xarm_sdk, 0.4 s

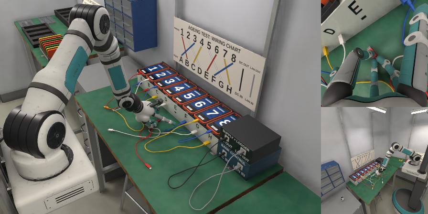R 593 323 19, 64 8 -77, -76 -10 -64, 10, tips 0 -13 146, 108 -35 133, 8 10 145, -8 10 145, -105 -35 135. Base. Camera 34 -646 861, 43 71 -57, 85 -52 -1
arm.set_servo_cartesian([593.2, 322.6, 18.9, -140.0, -0.2, -82.5])
arm.set_gripper_position(54)
arm.move_thumb(0.0, -13.3, 146.0)
arm.move_index(108.5, -35.4, 133.2)
arm.move_middle(8.0, 9.8, 145.3)
arm.move_ring(-8.2, 10.4, 145.3)
arm.move_little(-105.4, -34.5, 134.8)
base.move(0.0, 0.0, 0.0)

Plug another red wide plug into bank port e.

arm.set_servo_cartesian([593.7, 323.5, 22.8, -140.1, -0.3, -80.6])
arm.set_gripper_position(140)
arm.move_thumb(0.0, -20.3, 146.4)
arm.move_index(112.5, -36.4, 129.2)
arm.move_middle(13.2, 20.9, 147.2)
arm.move_ring(-12.6, 18.0, 146.9)
arm.move_little(-112.5, -36.9, 129.5)
base.move(0.0, -0.1, 0.0)
